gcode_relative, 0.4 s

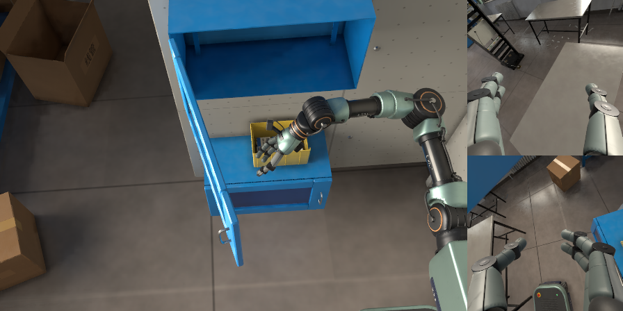R 552 -469 1136, 66 22 -72, -13 -91 -40, 55, tips 0 -39 146, 12 33 147, -12 33 147. L 431 606 1316, 56 58 -59, 45 -81 -37, 126, tips 0 75 145, 12 -74 147, -12 -74 147. Camera 605 206 2386, 2 -49 -87, -100 5 -5

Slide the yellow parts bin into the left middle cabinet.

T1 G91 G1 X24.7 Y-27.6 Z-86.2 A13.0 B1.8 C-7.8 S48.3
T1 M100 (thumb) 0.0 8.6 0.0
T1 M100 (index) 0.0 -4.7 -0.4
T1 M100 (middle) 0.0 -4.7 -0.4
T2 G91 G1 X0.0 Y0.1 Z0.0
